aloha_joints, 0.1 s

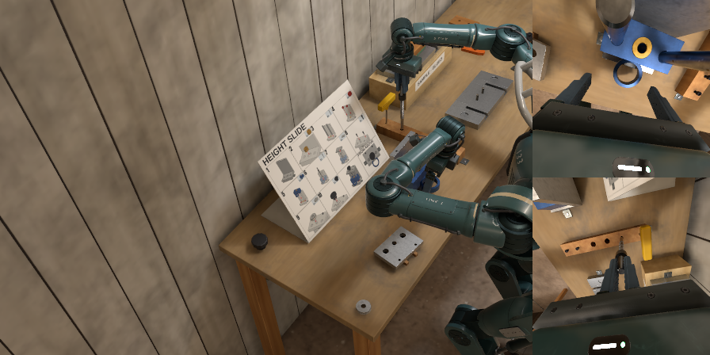R joints 101 23 -89 58 -84 101 -55, 588 -177 212, -1 0 -100, 100 1 -1, 11. L joints 91 17 -92 115 -100 90 103, 368 6 95, 17 2 -98, 10 -100 0, 99. Torso joints 333. Base. Camera -235 1193 1531, 52 -46 -72, -77 -62 -15
[1.582, 0.301, -1.610, 2.004, -1.746, 1.575, 1.802, 0.90, 1.766, 0.400, -1.549, 1.009, -1.468, 1.756, -0.966, 0.10, 0.333, 0.000, 0.000, 0.000]

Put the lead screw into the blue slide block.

[1.614, 0.367, -1.591, 2.068, -1.675, 1.605, 1.963, 0.99, 1.824, 0.396, -1.535, 1.035, -1.435, 1.811, -1.040, 0.00, 0.334, 0.000, 0.000, 0.000]
